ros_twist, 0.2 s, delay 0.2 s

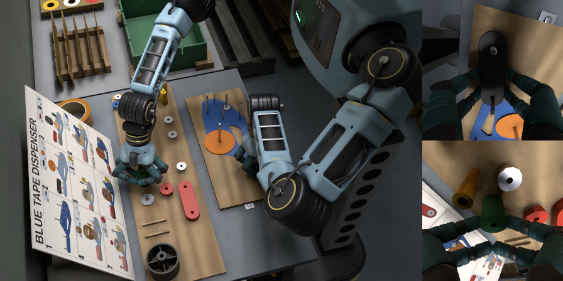R 540 50 34, 14 31 -94, -91 42 0, 23, tips 19 -19 108, 19 21 110, -19 8 103, -19 -8 103. L 232 61 27, 0 0 -100, 98 21 0, 30, tips 18 23 130, 19 -23 131, -19 -23 131, -19 23 130. Base. Camera 525 728 1063, -15 -59 -79, -97 26 -1

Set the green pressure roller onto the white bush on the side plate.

right_twist: {linear: {x: -0.029, y: -0.018, z: 0.130}, angular: {x: 0.00, y: 0.01, z: 0.39}}
right_gripper: {position: 0.009}
right_thumb: {thumb_x: 0.000, thumb_y: 0.000, thumb_z: 0.000}
right_index: {index_x: 0.000, index_y: 0.000, index_z: 0.000}
right_middle: {middle_x: 0.000, middle_y: 0.000, middle_z: 0.000}
right_ring: {ring_x: 0.000, ring_y: 0.000, ring_z: 0.000}
left_twist: {linear: {x: 0.000, y: 0.000, z: 0.000}, angular: {x: 0.00, y: 0.00, z: 0.00}}
left_gripper: {position: 0.035}
left_thumb: {thumb_x: 0.000, thumb_y: 0.032, thumb_z: 0.005}
left_index: {index_x: 0.000, index_y: -0.047, index_z: 0.010}
left_middle: {middle_x: 0.000, middle_y: -0.047, middle_z: 0.010}
left_ring: {ring_x: 0.000, ring_y: 0.047, ring_z: 0.010}
cmd_vel: {linear: {x: 0.000, y: 0.000}, angular: {z: 0.00}}
